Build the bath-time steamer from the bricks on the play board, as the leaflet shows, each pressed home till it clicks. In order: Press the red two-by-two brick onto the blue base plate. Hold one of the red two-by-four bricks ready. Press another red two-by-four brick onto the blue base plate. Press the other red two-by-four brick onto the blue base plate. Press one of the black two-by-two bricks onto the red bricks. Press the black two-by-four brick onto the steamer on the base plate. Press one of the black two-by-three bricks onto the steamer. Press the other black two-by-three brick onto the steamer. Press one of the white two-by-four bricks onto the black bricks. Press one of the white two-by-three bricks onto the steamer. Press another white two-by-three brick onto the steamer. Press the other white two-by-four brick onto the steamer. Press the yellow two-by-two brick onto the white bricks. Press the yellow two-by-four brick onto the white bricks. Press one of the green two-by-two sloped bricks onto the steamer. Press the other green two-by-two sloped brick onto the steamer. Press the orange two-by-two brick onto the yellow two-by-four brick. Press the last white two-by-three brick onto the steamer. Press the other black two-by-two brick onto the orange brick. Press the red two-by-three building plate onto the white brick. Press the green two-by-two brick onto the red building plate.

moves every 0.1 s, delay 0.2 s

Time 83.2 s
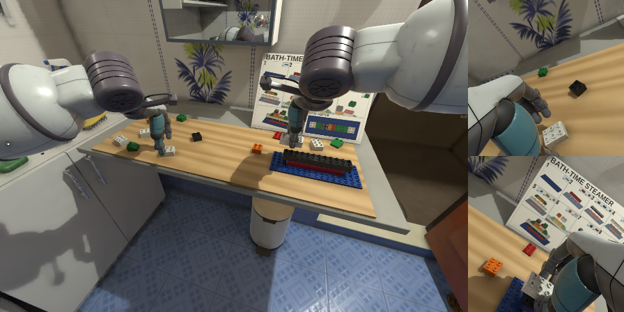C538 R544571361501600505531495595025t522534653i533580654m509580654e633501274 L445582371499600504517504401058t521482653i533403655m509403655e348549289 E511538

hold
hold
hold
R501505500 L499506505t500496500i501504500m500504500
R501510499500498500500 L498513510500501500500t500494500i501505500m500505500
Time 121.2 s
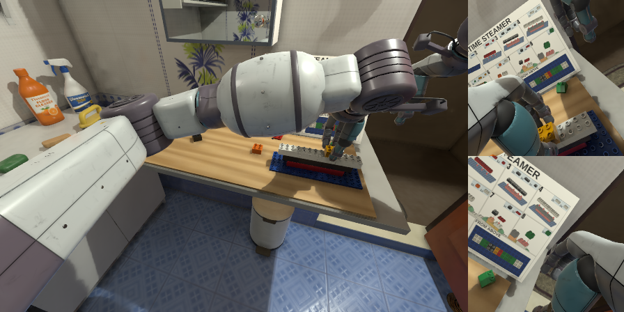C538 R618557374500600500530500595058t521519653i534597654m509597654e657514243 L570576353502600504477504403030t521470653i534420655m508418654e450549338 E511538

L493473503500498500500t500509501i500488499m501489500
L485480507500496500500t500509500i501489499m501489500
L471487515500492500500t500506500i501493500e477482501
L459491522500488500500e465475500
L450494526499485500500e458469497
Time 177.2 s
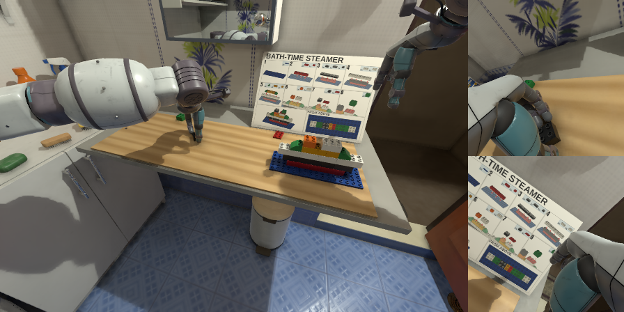C538 R606544378500600500529500596085t521486652i522630652m509555593e652509252 L466591398498600504540504409039t521473653i533413655m509414655e375539316 E511538

Lt500496500i500505500m500505500
Lt500496500i500505500m500505500
Lt500499500i500505500m500505500
Lt500493499i500503499m500503499
L500499500t502479494i499508497m499508496
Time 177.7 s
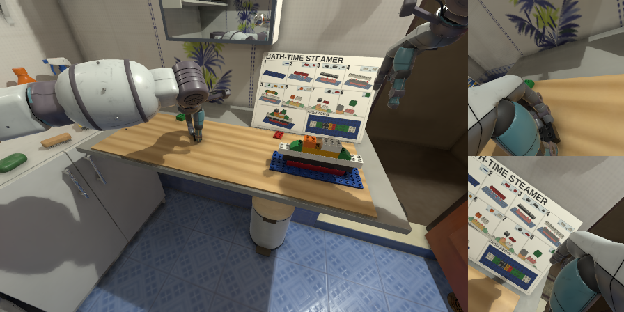C538 R606544378500600500529500596085t521486652i522630652m509555593e652509252 L466591398499600504540504409029t521469654i533420655m509420655e375539316 E511538

L500494500t503466489i498514495m499514493
L501489499t504464487i498516494m499516492
L507485497500501500500i498518494m499517492e503490502
L516483493500503500500m499517493
L530481486500507501500
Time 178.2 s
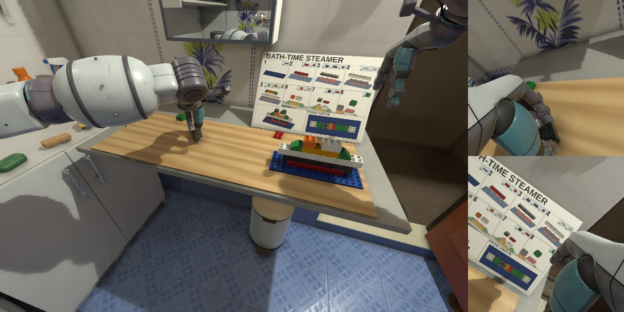C538 R606544378500600500529500596085t521486652i522630652m509555593e652509252 L468586397499600504539505408025t522466653i534421654m510421654e375537316 E511538

L543482480500510501500e518492512
L552481476500512500500e525489515
L555480475500513500500e526488515
L556479474499513500500e530488516
L556480474499513500500e532490516
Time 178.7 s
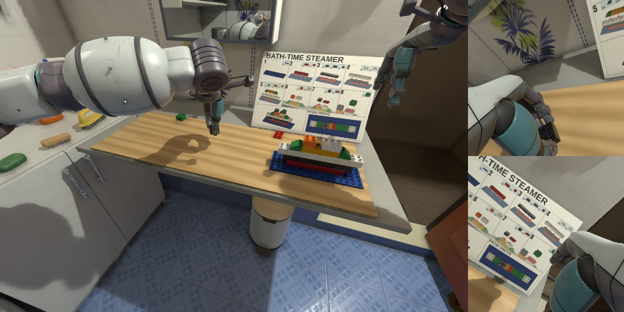C538 R606543378500600500529500596085t521486652i522630652m509555593e652509251 L490577387499600505522505403025t522466653i534421654m510421654e386531322 E511538

L556481474500514500500e533490515
L555481475500513500500e534489514
L555481475500513499500e537489513
L555483474499513499500e537490512
L555485474499513500500e539489511
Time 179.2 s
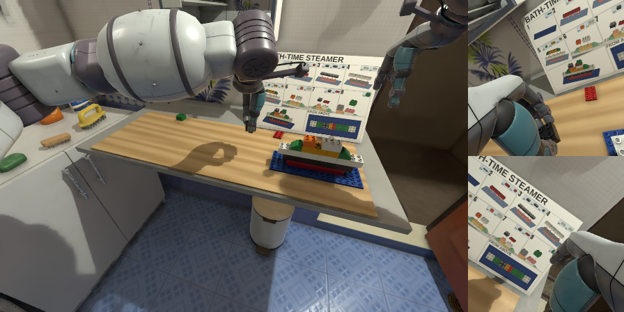C538 R606544378500600500529500596085t521486652i522630652m509555593e652509252 L520566373500600505498505400025t522466653i534421654m510421654e404525330 E511538

L555486475500513500500e541491510
L553487476500513499500e540493508
L548491478500512499500e535495506
L535493484500509499500e526495504
Re500502501 L521495490500505499500
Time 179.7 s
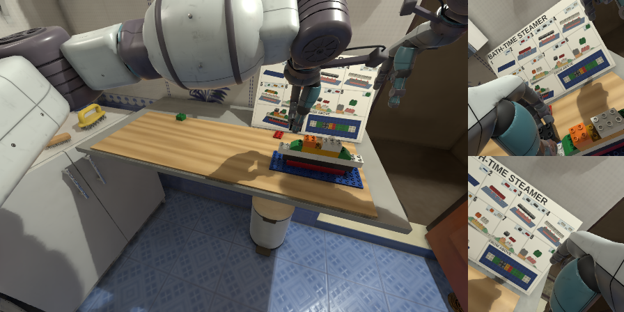C538 R606544378500600500529500596085t521486652i522630652m509555593e652509252 L548559360500600504474504403025t522466653i534421654m510421654e426521335 E511538

L509498496e507501501
Le502500500
hold
hold
hold
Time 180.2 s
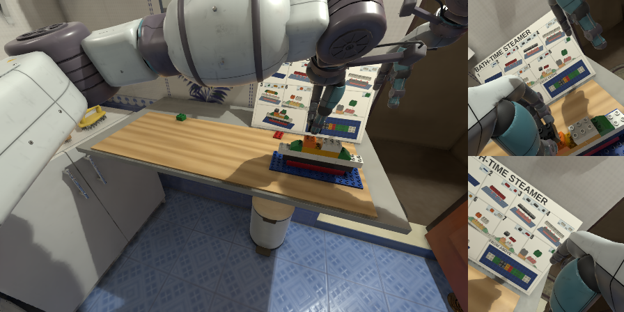C538 R606544378500600500529500596085t521486652i522630652m509555593e652509252 L554558357501600504470505405025t522466653i534421654m510421654e431520336 E511538

hold
hold
hold
hold
hold
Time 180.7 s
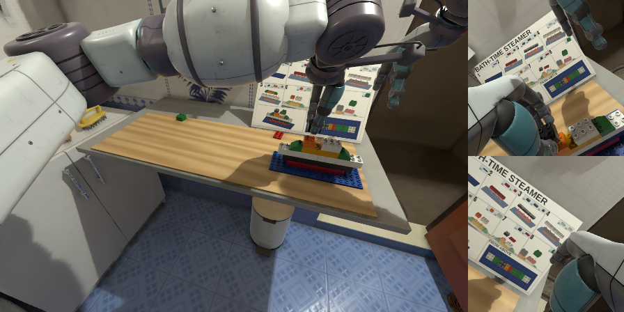C538 R606544378500600500529500596085t521486652i522630652m509555593e652509252 L554558357501600504470505405025t522466653i534421654m510421654e430520336 E511538

L500506500499502500500
L500511500499503499500
L500513500
L500512500
L500510500
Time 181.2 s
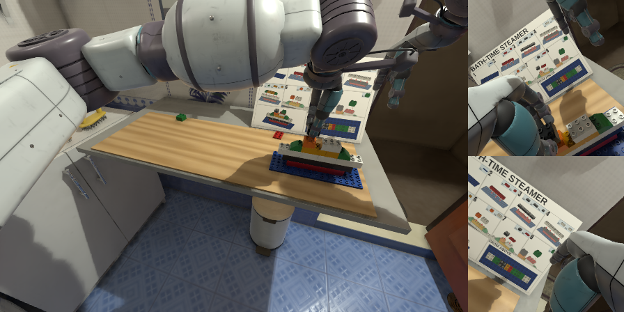C538 R606544378500600500529500596085t521486652i522630652m509555593e652509252 L554562357502600503468504406025t522466653i534421654m510421654e429523336 E511538

L500508500
L499505501
L497502501
L500502501
L503502501
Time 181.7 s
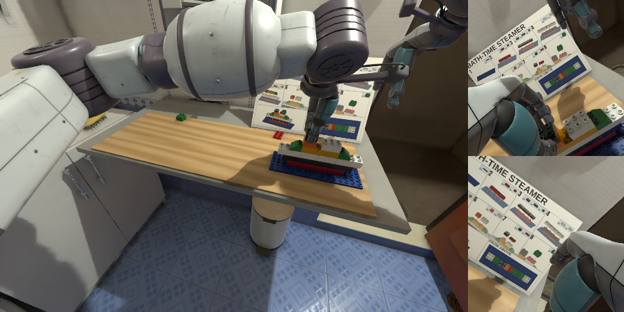C538 R606544378500600500529500596085t521486652i522630652m509555593e652509252 L554565357503600504468504405025t522466653i534421654m510421654e428525336 E511538

L502502502
L499502502
L498505501t505465487m498517493
L500509499
L500512499
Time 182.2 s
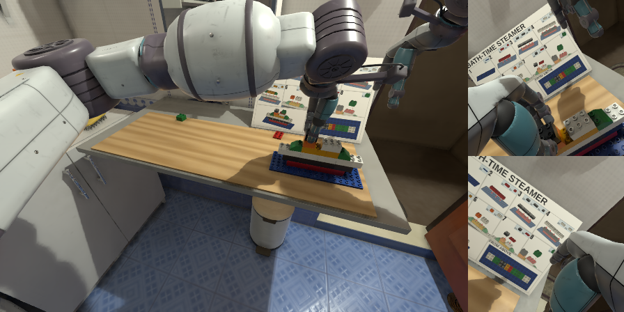C538 R606544378500600500529500596085t521486652i522630652m509555593e652509252 L554565358503600504468504406025t522466653i534421654m510421654e428525337 E511538

L500514500
L500514500499500501500t503465488e500501500
Le501500500
hold
hold
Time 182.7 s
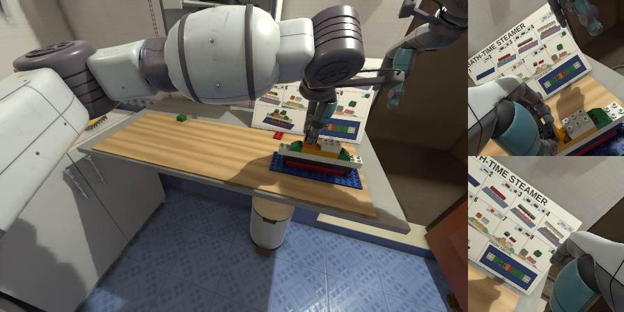C538 R606544378500600500529500596085t521486652i522630652m509555593e652510252 L554567358503600504468505405025t522466653i534420654m510421654e429525337 E511538

hold
hold
hold
hold
Rt500507501i500490502 L500508500t502475492i498513496m499512495
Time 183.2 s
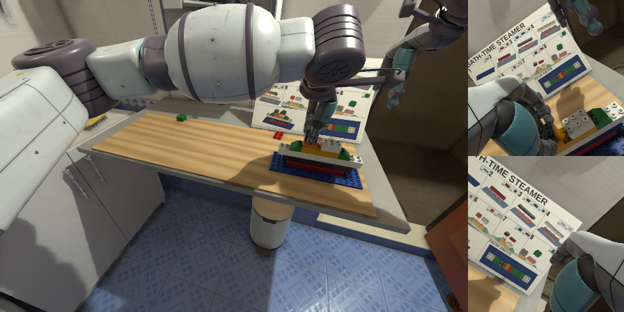C538 R606544378500600500529500596085t521486652i522630652m509555593e652510252 L554566358503600504468505405025t522466653i534420654m510421654e429525337 E511538

Rt500510501i500487502 L500503500t500493498i499504499m500504499
Rt500512501i500486502 L500502500t500501500i500499500m500501500
Rt500511500i500489500 L500501500m500499500
Rt500511500i500489500 Li500499500
Rt500510500i500489497 L500497500t500500499i500499500m500499500
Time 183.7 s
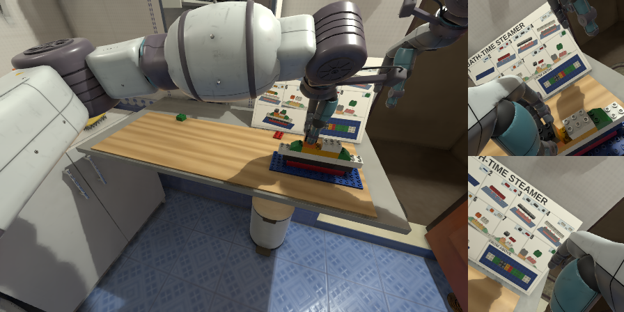C538 R606544378500600500529500596063t522500653i522613655m509555593e652509252 L554566357502600503468504405029t522468653i534419654m510419654e429525336 E511538

Rt500509499i500490492 L500484500t500502500i500497500m500497500
R499501500t500510493i500493492 L499472500t500506500i500493500m500492500
R495504501501503500500t502511485i501496492 L493472503t500510501i500490500m499489500
R490509504501507499500t502508485i502496492 L486480509t500510500i500489500m499489500e487490497
R480514508502515499500t501505496i501496495m500500499e488497519 L472489519500501500500t500508500i500492500m500492500e473497494
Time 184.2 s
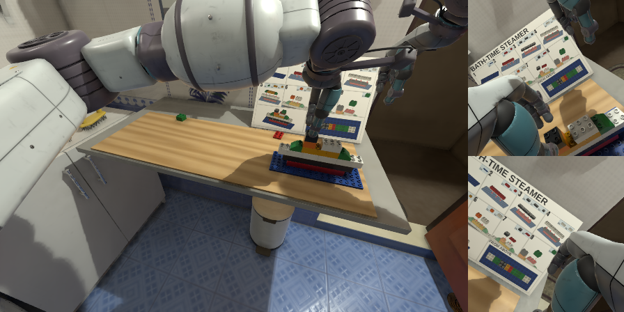C538 R605545378500600500531500595037t523518646i522598645m509555593e651509252 L553557358502600503468504405043t522474653i534411655m509411655e428521336 E511538

R471517512503522499500t500510497i502490494m500500497e481489527 L460496528t500504500e461503493
R464515515504525498500t500500498i500500498m500499500e474486535 L452498533500501500500m500498500e456506491
R462522514503527498500m500500501e468493542 L448506533500501500500e453513488
R463522515504528499500e464495544 L449507535500502500500e454511486
R463524515504528499500e460497545 L450511535
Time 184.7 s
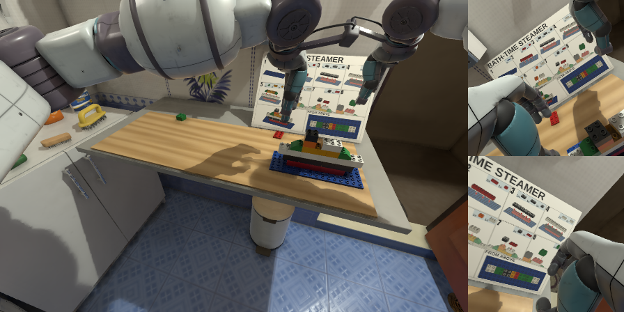C538 R591553384502600505565495576029t524524637i524593638m509554593e641506267 L532554372502600503466504406058t522482653i534403655m509403655e409522332 E511538

R463524515505528499500e457503546 L450512535500501500500
R463524515505528500500e454505545 L449513535
R463525515505528500500 L449515534501501500500
R463525515505528500500e449510541 L449515534501501500500
R462525515505528501500e444500536 L449516534500501500500
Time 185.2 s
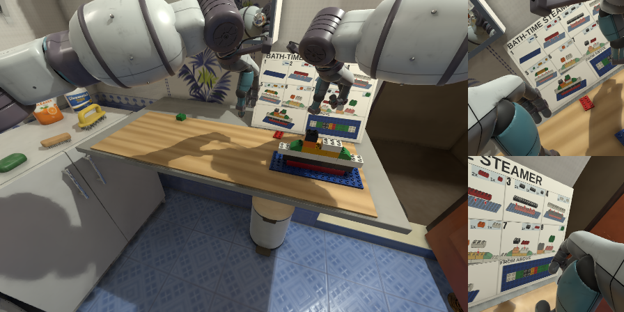C538 R571566392505599512594491533032t524522637i524594638m509555593e619508290 L505561391502600503463504407058t522482653i534403655m509403655e388529323 E511538

R462523515505528502500e438493533 L450516534500501500500
R463521514505527502500e438495529 L450516534501502500500
R464520514505527502500e440504526 L449516534
R466519514506526502500e446515523 L449516534500501500500
R469518513506523503500e454520519 L450517534500501500500e492507495
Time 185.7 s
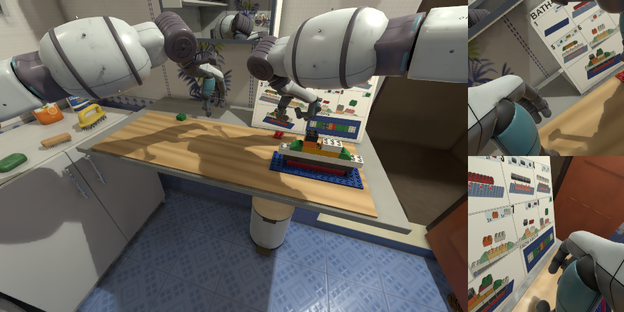C538 R552578400509598518598495481032t524522637i524594638m509555593e588508307 L478570409502600504461504408058t522482653i534403655m509403655e375536315 E511538

R477516509504517502500 L450516535501501500500e489508492
R486510506502510501500 L450513534e490507492
R494507501501504501500 L452514531501501500500e495509497
L457510529e498504499
R501501499500500500500 L468510521e499505499
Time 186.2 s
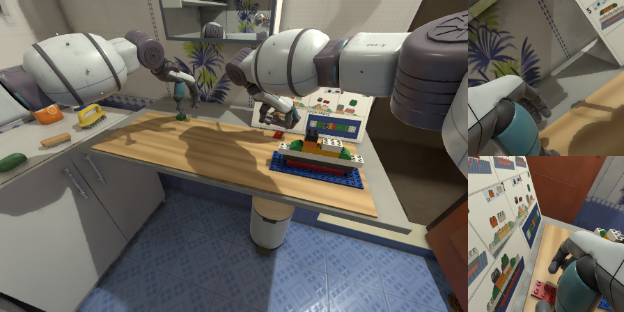C538 R541585405511597521589500455032t524522637i524594638m509555593e572516313 L451577427502600503459504409058t522482653i534403655m509403655e370540311 E511538

L481507513
L492505506
L498502502
L500499500500501501500
hold
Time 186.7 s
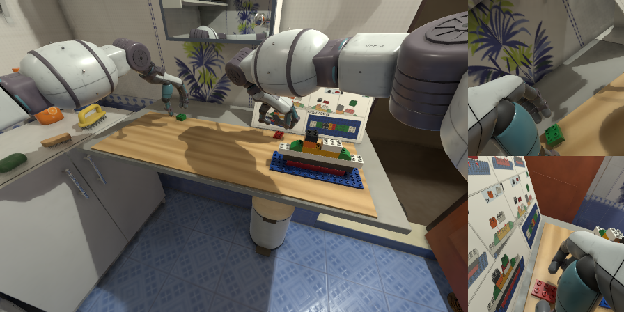C538 R541585405511597521589500455032t524522637i524594638m509555593e572516313 L441581434502600504459504409058t522482653i534403655m509403655e370542312 E511538

L500500500500500500500
R500501500t500502497i500498497
R503507497t500505497i501495497
R506513495500499500500
R507518495i500496499
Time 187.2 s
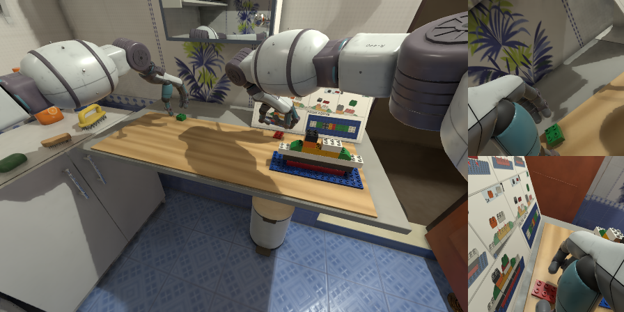C538 R542586404511597522589500455029t524524634i524592636m509555593e573517313 L441581434502600504458504409058t522482653i534403655m509403655e370542312 E511538

R505519496500499500500i501495500
R502516497t501501499i501495500
R500511499t501503499i501495500e501503500
R500506500t500505500i500495500e499500500
Ri500495500
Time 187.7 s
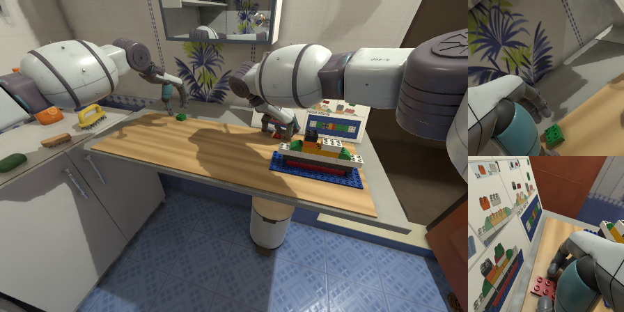C538 R543595402511597522590500456020t524529633i526584635m509555593e577520313 L441581434502600504458504409058t522482653i534403655m509403655e370541312 E511538

Rt500504500i501495500
Rt500503500i501495500
Rt500499500i500499500
R500499500t500502499i500497499m500500499
R500494500m500500497
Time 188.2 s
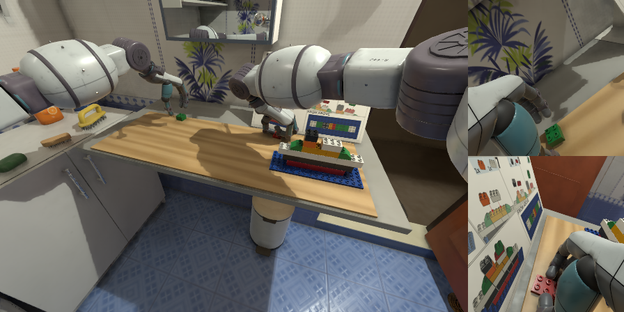C538 R544595402511597522590500456014t524532634i526579636m509555593e576520313 L441581434502600504458504409058t522482653i534403655m509403655e370541312 E511538

R500487500500499500500t500504499i500496499
R502481497500497500500t500504498i501495498m500500497
R504477492500493500500t500505498
R508474485500485501500i501493497m500500498e531475486
R511472479500479501500t500505498m500500498e541468479 L501499500
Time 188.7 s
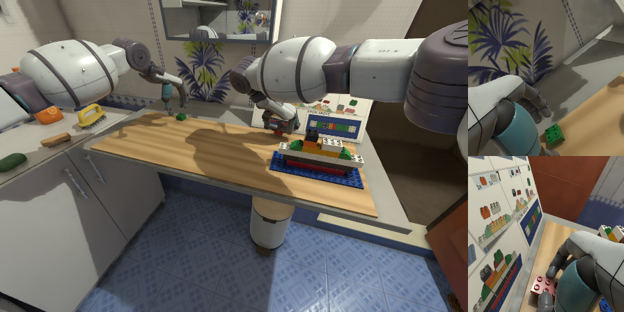C538 R544587401510597522592500461013t525533634i526579636m509555589e580515311 L441581434502600504458504409058t522482653i534403655m509403655e370541312 E511538

R514471474500475500500i501492496e548469473
R514471472499473500500t500506497i502491496m500500498e549471469
R514473472499473501500t500507497e550477466
R514472473499473501500i502490496e549479463
R514474473499473501500t500508496e548484461
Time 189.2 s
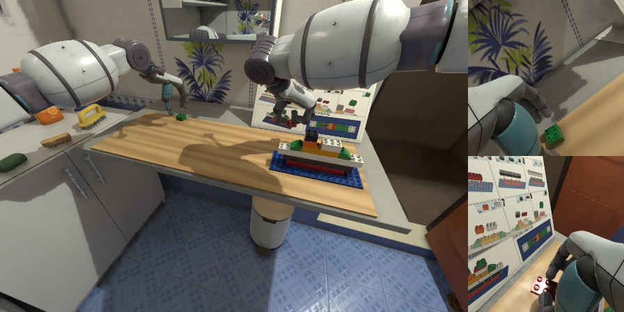C538 R551572388499597525600500506013t525533634i526579636m509555586e605500296 L441581434502600504458504409058t522482653i534403655m509403655e370541312 E511538

R514475473500473501500e545488460
R514479473500473501500t500509496i501489495m500500499e548500459
R514483473499473501500e550515460
R515490474499473501500t501510495i502488494m500500499e547520460
R515496475500473501500
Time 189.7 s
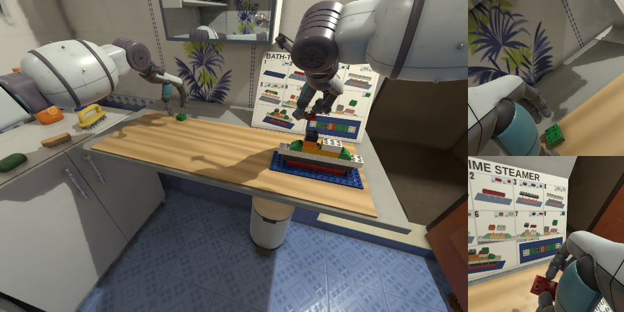C538 R557560373487597521584500554013t524534634i526579636m509555585e631497275 L441581434502600504458504409058t522482653i534403655m509403655e370541312 E511538

R514498474500473501500t501511495i503487494m500500499
R514501474499473501500e539533459
R514504475499474501500t500512495i502486493m500500499
R513507478499477501500t501513494i502485492m500500499
R509506484500483501500
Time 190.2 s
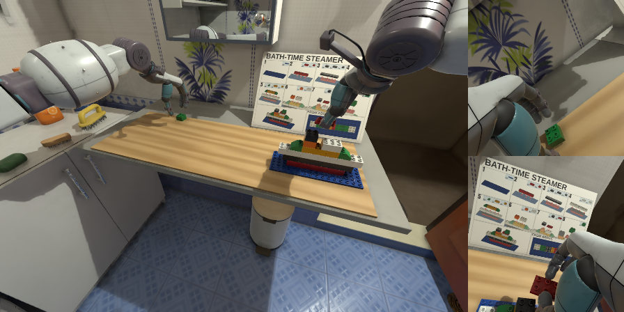C538 R564559358480597512548499588013t525533634i527579636m509555584e651510253 L441581434502600504458504409058t522482653i534403655m509403655e370541312 E511538

R505505491500489501500t501514493i503484492m500500499
R502504496
R501503500499499501500t500515493m500500498
Rt500511495i501487494m500500497
Rt500509496i501489495m500500497
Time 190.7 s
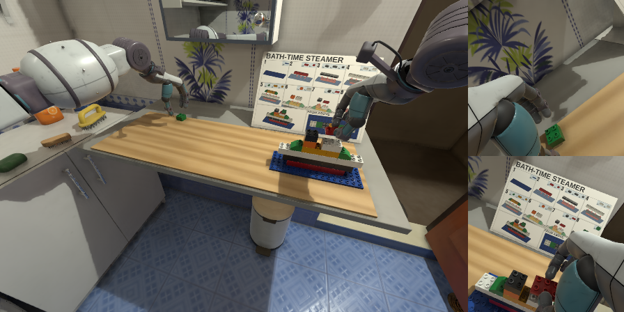C538 R567561353477597508531500595013t525533634i527579636m509555583e657515244 L441581434502600504458504409058t522482653i534403655m509403655e370541312 E511538

R500500500500500501500m500501497 L500501500t500497500i500502500m500502500
R502501499501500503500 L501506504t500494500i500505500m500505500
R503504500502501505500 L503513509500499500500m500505500
R504507500502501505500 L504518509t500496500i500505500m500505500
R503508500501501504500 L503520507t500496500i500505500m500505500
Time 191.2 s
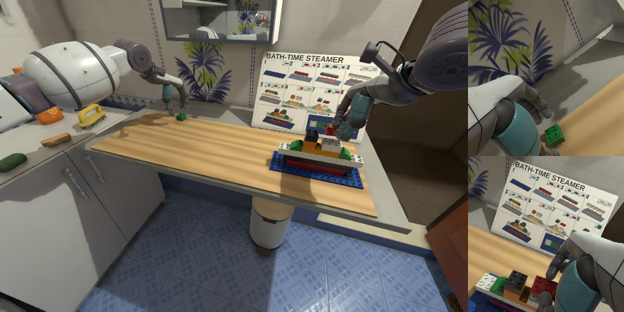C538 R567562353474596509531500595013t524533634i526579636m509556579e658517243 L441583436502600504459504409049t522477653i534407655m509407655e371543313 E511538

R501509500 L500516504i500505500m500505500
R499511500e501502499 L500510501t499496500i500505500m500505500
R500510500 L500505500t499496500i500505500m500505500
R500508500 Lt500496500i500505500m500505500
R499505500 Lt500496500i500505500m500505500
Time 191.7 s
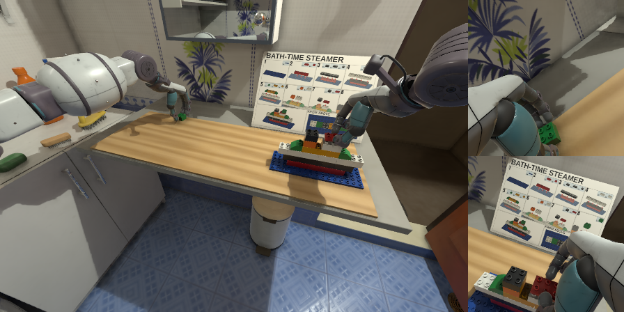C538 R568567353470595510532500595013t524533634i526579636m509556579e659519241 L442590438502600504459504409036t521472653i534415655m509415655e373545314 E511538

R497502500 Lt500496500i500505500m500505500
R499503499t501511495i503487493 L500501500t500496500i500505500m500505500
R502503498t501514494i503485492 Lt500495499i499503499m500503499
R500502499t501516493i503483491 Lt502481495i498509497m499509496
R498503500t501518492i503481490 Lt503469490i498515495m499514493
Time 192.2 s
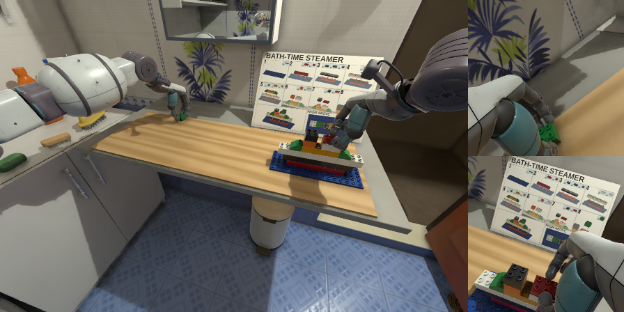C538 R568568353470595510532500595013t525533634i527579636m509556579e659520241 L442590438502600504459504409028t521469653i534420655m509420655e373545314 E511538

R499506500t501520491i503479489 L500497500t504465488i498517495m499516493e499495499
R500510500t502521490i504478488 L500492500t504465487i498518494m499517493
R501514500 L500489500
R501517500 L501490501
R500516500 L501494501
